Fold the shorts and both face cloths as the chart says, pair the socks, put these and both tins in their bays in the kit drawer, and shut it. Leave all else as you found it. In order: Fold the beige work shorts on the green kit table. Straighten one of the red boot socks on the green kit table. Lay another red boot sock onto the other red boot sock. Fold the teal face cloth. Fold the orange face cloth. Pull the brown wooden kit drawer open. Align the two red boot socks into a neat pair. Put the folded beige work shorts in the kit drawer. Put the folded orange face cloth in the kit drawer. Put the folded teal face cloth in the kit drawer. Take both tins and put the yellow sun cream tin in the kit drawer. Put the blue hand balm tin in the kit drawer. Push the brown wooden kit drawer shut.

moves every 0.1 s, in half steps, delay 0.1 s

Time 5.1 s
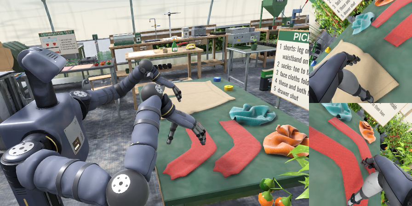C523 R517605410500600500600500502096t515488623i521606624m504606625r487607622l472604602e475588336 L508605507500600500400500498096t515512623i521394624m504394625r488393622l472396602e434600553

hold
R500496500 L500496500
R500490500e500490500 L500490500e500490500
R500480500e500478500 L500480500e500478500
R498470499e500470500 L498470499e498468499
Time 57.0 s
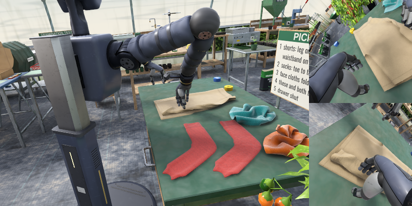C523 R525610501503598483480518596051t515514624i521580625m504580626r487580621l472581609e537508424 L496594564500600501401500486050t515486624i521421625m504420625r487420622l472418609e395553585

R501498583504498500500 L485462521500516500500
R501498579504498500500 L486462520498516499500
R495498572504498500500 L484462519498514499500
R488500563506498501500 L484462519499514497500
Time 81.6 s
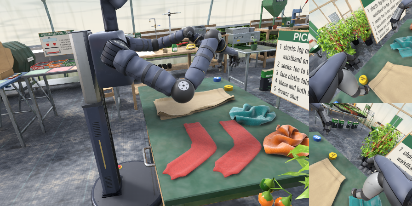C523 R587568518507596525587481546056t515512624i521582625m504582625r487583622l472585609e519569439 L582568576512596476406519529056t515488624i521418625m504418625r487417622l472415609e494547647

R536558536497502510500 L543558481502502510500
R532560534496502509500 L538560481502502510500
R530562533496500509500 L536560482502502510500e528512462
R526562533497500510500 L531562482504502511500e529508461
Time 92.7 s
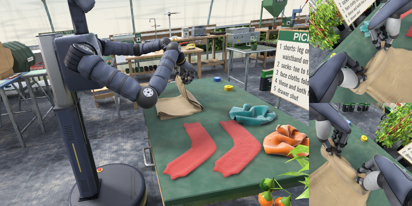C523 R533586529486598516589505546000t516544623i523557627m502549624r488547622l473549609e483575448 L529586558489598482405495532000t519460624i522445627m506450626r487453622l472451610e461551636

R466514492504500493500 L467516495497500492500
R460520491504500491500 L458522495496500489500
R455528491505500489500 L454528493496500487500
R455532491506500487500 L456532494497500487500
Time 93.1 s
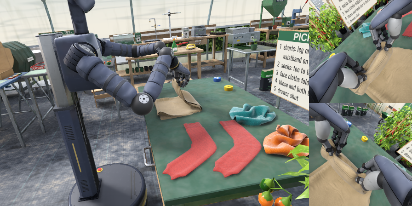C523 R525590527493598519589498546000t516544623i523557627m502549624r488547622l473549609e478580443 L522590557496598479405502532000t519460624i522445627m506450626r487453622l472451610e457554640

R457532492505500489500 L456532494496502489500
R460534491504500491500 L458534495496502489500
R461538494504500491500 L462540496496500489500
R462542495506500492500 L463542497496500491500
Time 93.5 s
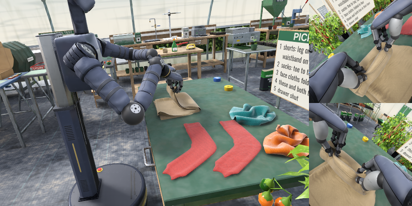C523 R516597526501597523588488545000t516544623i523557627m502549624r488547622l473549609e468587436 L513597555504597477406512532000t519460624i522445627m507450626r487453622l472451610e449560644

R467544495506500492500 L468544497497500492500
R470544496504500493500 L470544496497500492500
R475544496503500495500 L476544499496500494500
R481540497503500495500 L480540499498500495500e480516504
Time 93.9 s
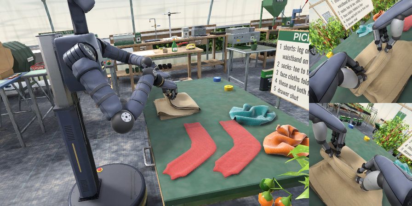C523 R510607525507596527588482544000t516544623i523558627m502549624r488547622l473549609e458592431 L507607554511596474407519532000t520460624i522445627m507450626r487453622l472451610e441566646

R487530498 L487530498e488510501
R495520497501498498500 L494518499
R498510499 L498510499
R498504499500500500500
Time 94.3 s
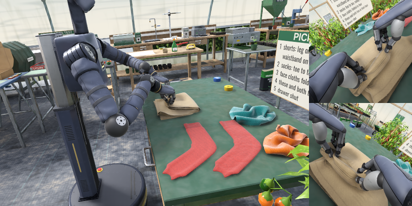C523 R507613525509596528587479545000t517544623i523558627m502549624r488547622l473549609e452595428 L504613554512596474407521532000t520460624i522445627m507450626r487453622l472451610e438569646

hold
hold
R498498499498502504500t503531483i496476489m503493496r500502500l499502500 L497498501501498503500t501466482i497524489m498511493r500498500l500499500
R496498498497502505500t501511494i498492496m502505500r498514503l497510502 L495500502502498505500t498486494i499507496m498498498r500492501l497490502
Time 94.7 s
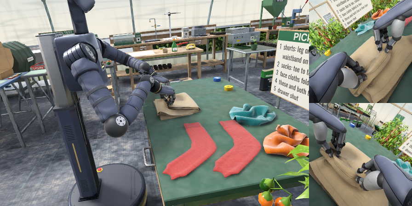C523 R507613525509596528587479544000t517544623i523558627m502549625r488547622l472549609e451595428 L504613554512596474407520532000t520460624i522445627m507450626r487453622l472451610e438570646

R496500498496502507500t499481501i499516500m500524502r498529502l497526502 L495500502503498508500t495516501i499482500m497476500r498473502l498472502
R496500498495502506500t498465501i499524498m501533501r499529500l500530501 L496500500503498508500t495532501i499473499m498467500r499467500l499469500
R495500497495504506500t498462501i498524498m501527499r501519498l502525498 L494498499504496506500t496535500i498475498m498471499r501475499
R494498499496504507500t499478500m501514499r502509498 L494500499504496506500t499520500i499484498r502490498l501487498
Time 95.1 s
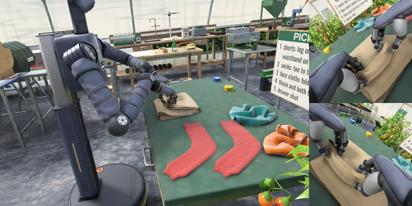C523 R506613524505597524589485543040t516521624i522576626m503577626r486576623l470577611e453595430 L503613554507597476406515530041t516480625i522424627m505424626r486424623l470422611e439569646

R495498502496502509500t500494500i499505500r501507499l502507498 L494498499503498508500t499505499i500495499m499495499r501494499l502494498
R496498500496502509500m500501500 L495500502503498508500t500499500m500499500
R496500498496502507500 L495500502503498508500
R495500497496502507500 L496500500503498508500
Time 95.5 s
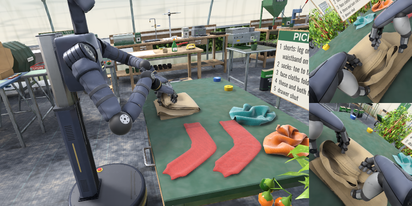C523 R505613524499598521591492542061t515509624i521585626m504585625r487584622l472587609e455595432 L501613555502598479404509528061t515491624i521415625m504415625r488415622l472414609e441569645

R495500497495504506500 L494498499503496508500
R496500498495504506500 L494498499504496506500
R496498500496502507500 L496500500504498506500
R494498499496502507500 L496500500503498508500
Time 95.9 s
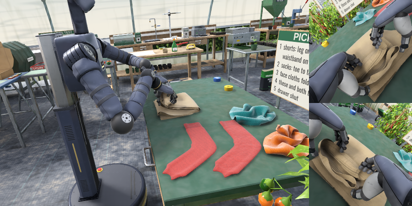C523 R504613523494598518592498540060t515509624i521584626m504584625r487585622l473587609e457595433 L500613554497598481404503526061t515491624i521415625m504415625r488415622l472414609e443568644

R495500497496502507500 L496500500503498508500
R494500499496502507500 L493500501504498509500
R496500500496504509500 L493500501504496509500
R496500498494504508500 L496500500504496506500
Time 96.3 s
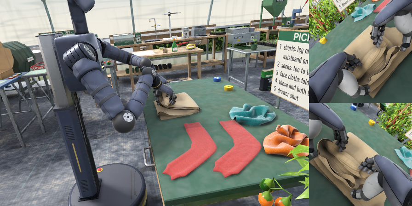C523 R502613523489598516592504538060t515509624i521584626m504584625r487585622l473587609e458594435 L498613555491598483403496524061t515491624i521415625m504415625r488415622l472414609e445568643

R496500498495502506500 L496500500504498506500
R494500499496502507500 L496500500503498508500
hold
hold
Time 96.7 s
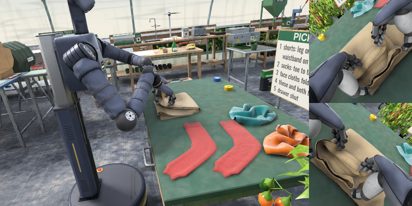C523 R501613523484598513593511536060t515509624i521585626m504584625r487585622l473587609e460594437 L497613555487598485403490522061t515491624i521415625m504415625r488415622l472414609e447567642

hold
hold
R501500503496500503500 L498500499503498504500
R500500504494502508500 L497500496504496509500
R497500505492504512500 L497500496506494514500
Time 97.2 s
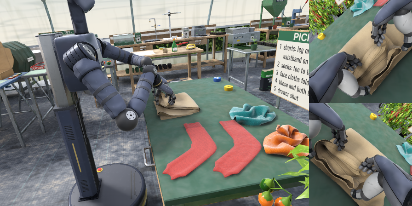C523 R501613523482598511593513535060t515509624i521585626m504584625r487585622l473587609e461594438 L497613555485598486403488521061t515491624i521415625m504415625r488415622l472414609e447567641

R495500506490504515500 L494500495507492517500
R488500505492502512500 L487500496507492513500
R479502501496502507500 L479500496504496506500
R470502498498500504500 L469500496501500503500
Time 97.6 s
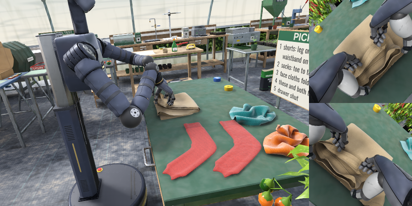C523 R499613524474596506592523532060t515509624i521585626m504584625r487585622l473587609e464594443 L495613554476596490404477515061t515491624i521415625m504415625r488415622l472414609e452567638

R463502497 L462502496
R462502496e491504491 L462502496e495500506
R463500497 L465502498
R466500496 L466502496
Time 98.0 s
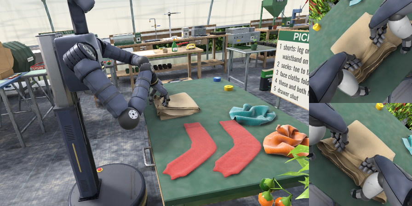C523 R491613523473596505592524532060t515509624i521584626m504584625r487585622l473587609e462595442 L487613553475596490404477515061t515491624i521415625m504415625r488415622l472414609e450568639

R466500496 L466500496
R464500495 L466500496
R466500496 L466500496
R468498497 L468496497
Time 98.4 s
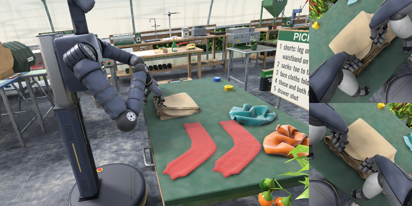C523 R483613522473596505592524532060t515509624i521584626m504584625r487585622l473587609e460597440 L479613552475596490404477515061t515491624i521415625m504415625r488415622l472414609e448569640

R472494497 L472494497
R479492498 L479494496
R485494499 L486494497
L492496498
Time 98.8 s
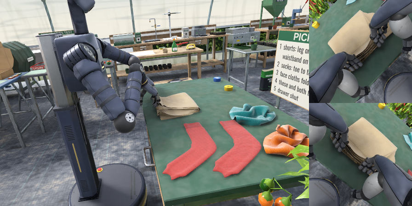C523 R478612521473596505592524532060t515509624i521584626m504585625r487585622l473587609e458598440 L474612552475596490404477515061t515491624i521415625m504415625r488415622l472414609e447570640

hold
L500500500
hold
R499498497t500505500i500496500m500496500r500496500l500495500 L499498502t500495500i500505500m500504500r500504500l500506500
R496490491501500498500t500506500m500495500r500495500l500494500 L494490508m500505500r500505500
R490478484503498495500i500495500m500495500r500495500l500495500 L487480516501498498500t500495500i500505500m500505500r500505500l500506500
